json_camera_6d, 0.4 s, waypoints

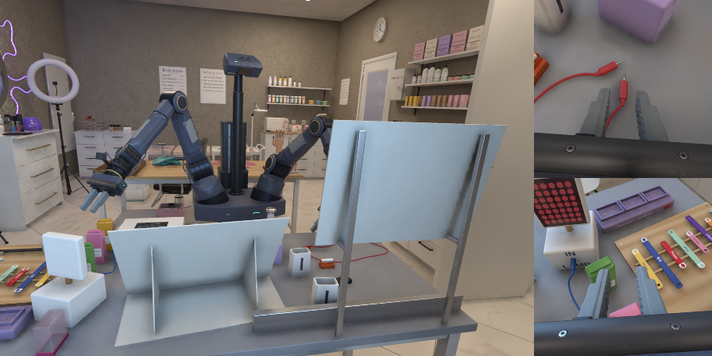R -563 93 932, -27 75 -60, -96 -16 23, 27. L 195 207 1153, -68 71 -20, -49 -23 84, 27. Base. Camera 545, 4 -97 -25
{"right": {"position": [-0.563, 0.093, 0.932], "rotation": [-0.073, -0.637, -0.768, -0.960, -0.164, 0.227], "gripper": 0.027}, "left": {"position": [0.195, 0.207, 1.153], "rotation": [-0.547, -0.667, -0.505, -0.491, -0.232, 0.840], "gripper": 0.027}, "base": [0.000, 0.000, 0.000]}

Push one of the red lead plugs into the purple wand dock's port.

{"right": {"position": [-0.648, 0.008, 0.976], "rotation": [-0.070, -0.710, -0.700, -0.978, -0.091, 0.189], "gripper": 0.027}, "left": {"position": [0.187, 0.219, 1.153], "rotation": [-0.548, -0.674, -0.495, -0.483, -0.228, 0.845], "gripper": 0.027}, "base": [0.000, 0.000, 0.000]}
